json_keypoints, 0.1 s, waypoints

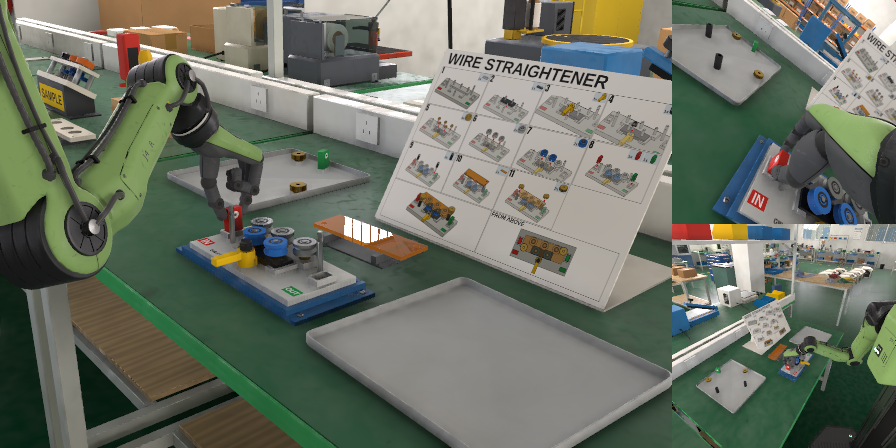R 432 -268 62, 2 1 -100, 90 -44 1, 9, tips 16 30 124, 15 63 125, 7 44 63, -10 42 56. Base. Camera -449 -796 423, 86 36 -35, 38 -92 1
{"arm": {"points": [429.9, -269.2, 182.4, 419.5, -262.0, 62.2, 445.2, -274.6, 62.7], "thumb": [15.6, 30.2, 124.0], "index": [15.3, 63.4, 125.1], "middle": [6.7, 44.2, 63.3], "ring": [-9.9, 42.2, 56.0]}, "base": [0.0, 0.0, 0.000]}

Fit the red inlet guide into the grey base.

{"arm": {"points": [431.3, -269.2, 177.0, 423.4, -264.2, 56.9, 441.2, -273.2, 57.0], "thumb": [17.2, 48.7, 118.1], "index": [18.2, 45.6, 119.2], "middle": [6.6, 44.3, 63.2], "ring": [-9.9, 42.3, 56.0]}}
